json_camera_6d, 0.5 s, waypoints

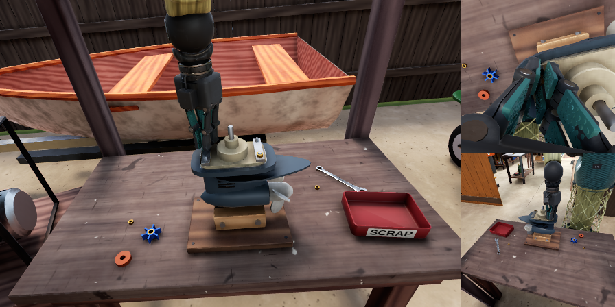R -55 -35 586, 7 82 56, 87 22 -44, 8. Base. Camera 553, -7 -82 -56
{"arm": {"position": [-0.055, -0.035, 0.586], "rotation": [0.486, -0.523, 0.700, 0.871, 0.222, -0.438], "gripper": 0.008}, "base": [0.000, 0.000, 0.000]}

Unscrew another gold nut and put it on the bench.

{"arm": {"position": [-0.055, -0.034, 0.586], "rotation": [-0.067, -0.560, 0.826, 0.995, -0.100, 0.013], "gripper": 0.000}, "base": [0.000, 0.000, 0.000]}
